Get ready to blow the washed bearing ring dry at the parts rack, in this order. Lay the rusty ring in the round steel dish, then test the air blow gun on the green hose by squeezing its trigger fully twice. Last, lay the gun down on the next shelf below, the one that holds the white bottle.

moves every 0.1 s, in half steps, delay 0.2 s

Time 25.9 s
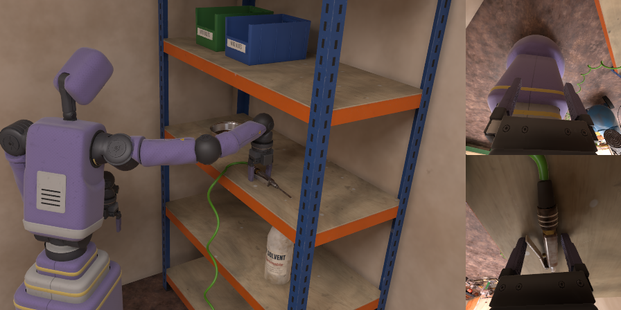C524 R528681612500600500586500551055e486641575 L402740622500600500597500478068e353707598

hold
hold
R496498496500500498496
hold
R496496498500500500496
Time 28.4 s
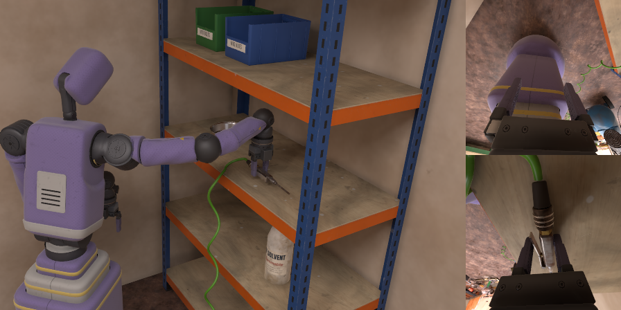C524 R528676612500600500586500551031e486639575 L402740622500600500597500478068e353707598

R491480495
R494492497
hold
R498498496500500500496
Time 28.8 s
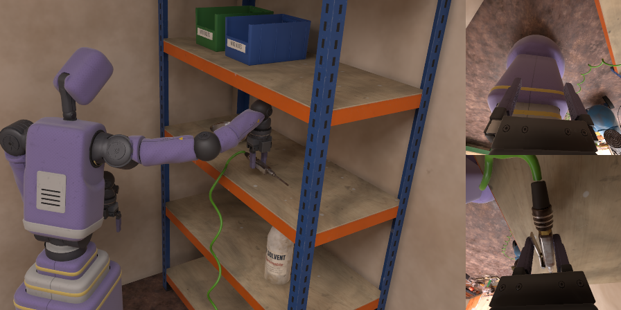C524 R526669611500600500586500551030e486638575 L402740622500600500597500478068e353707598

hold
R496496496
hold
R496498496500500500490
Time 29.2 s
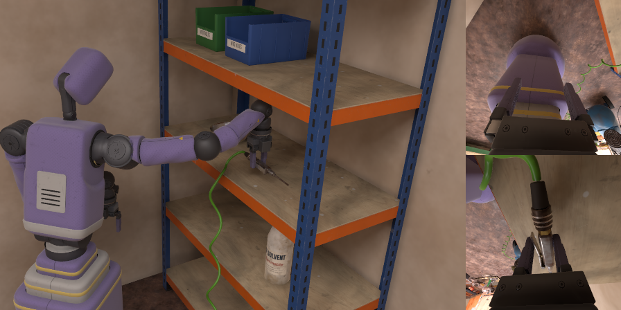C524 R526669611500600500586500551029e486638575 L402740622500600500597500478068e353707598

R496498496500500500490
R496496496500500500490
R496496496500500500490
R496498496500500500490
